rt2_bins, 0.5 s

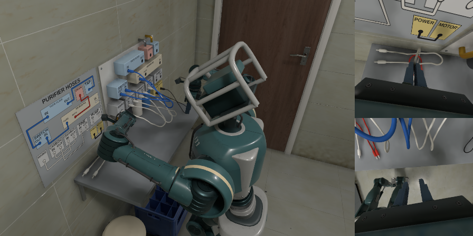R 299 -343 1052, 16 2 -99, 15 -99 1, 28. L 590 -59 960, 58 -5 -81, -8 -100 0, 5. Base. Camera -78 737 1763, 31 -77 -56, -92 -38 1

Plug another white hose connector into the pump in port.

0 128 128 128 128 128 128 190 131 122 185 128 128 127 255 128 128 128
